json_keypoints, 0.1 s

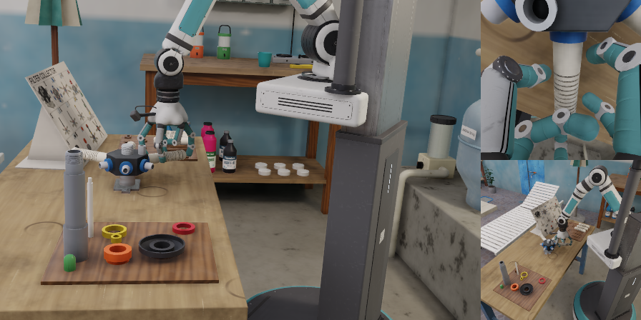R 379 298 65, 0 -1 -100, 21 -98 1, 73, tips 0 -31 146, 53 -17 146, 21 28 146, -40 55 146, 20 7 93. Base. Camera -483 1528 482, 44 -85 -27, -88 -47 6
{"arm": {"points": [379.2, 299.1, 185.4, 368.7, 343.6, 65.1, 388.5, 252.5, 65.8], "thumb": [0.0, -31.1, 146.4], "index": [52.9, -17.4, 146.5], "middle": [20.9, 27.9, 146.4], "ring": [-40.0, 54.9, 146.3], "little": [19.8, 6.7, 93.1]}, "base": [0.0, 0.0, 0.000]}

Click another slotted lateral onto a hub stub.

{"arm": {"points": [379.2, 299.1, 195.3, 368.8, 343.5, 74.9, 388.5, 252.7, 75.6], "thumb": [0.0, -30.9, 146.4], "index": [53.3, -17.3, 146.6], "middle": [20.4, 27.8, 146.5], "ring": [-39.4, 54.8, 146.3], "little": [19.8, 6.6, 92.8]}, "base": [0.1, 0.0, 0.000]}
